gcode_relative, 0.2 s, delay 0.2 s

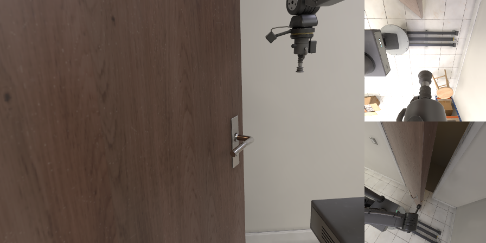R 440 121 1182, 1 3 -100, 97 24 2, 40. Camera -505 468 1306, 97 2 -26, 0 -100 -7

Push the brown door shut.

G91 G1 X-26.9 Y24.6 Z-3.8 A3.7 B-3.5 C4.8 S40.0
